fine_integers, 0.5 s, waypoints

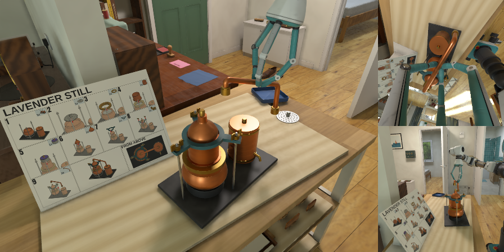R 454 -171 1051, 10 30 -95, -95 30 -1, 8, tips 0 -17 199, 6 4 197, -6 4 197. Base. Camera 145 322 1329, 63 -51 -58, -66 -75 -7
45414,-17088,105132,-16958,23107,2692,814,0,-1669,19910,613,434,19661,-569,444,19679,0,0,0

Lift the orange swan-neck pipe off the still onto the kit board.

40908,-22692,96055,-9542,26177,1832,0,0,207,19291,512,-864,19362,-469,-854,19379,-5,17,0
